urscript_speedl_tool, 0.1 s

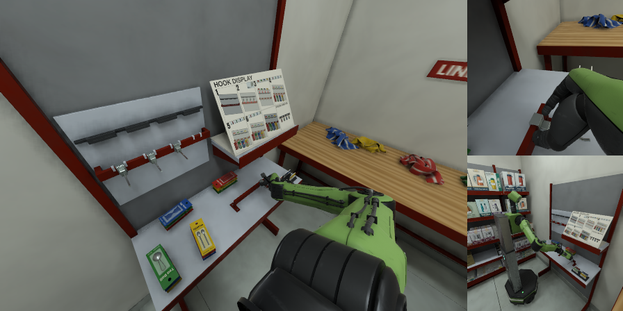R 163 641 585, -45 76 46, 70 -1 71, 15, tips 15 26 124, 15 68 125, 6 44 74, -10 40 66. Base. Head -44 38. Camera 733, 0 62 79, 100 0 0

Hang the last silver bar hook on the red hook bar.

speedl(in_tool([-0.062, 0.043, -0.006, -0.03, -0.01, 0.13]), a=5)
rq_move(214)
set_thumb([0.000, 0.000, 0.000])
set_index([0.000, 0.000, 0.000])
set_middle([0.000, 0.000, 0.000])
set_ring([0.000, 0.000, 0.000])
set_base([0.000, 0.000, 0.00])
set_head([0.00, 0.00])
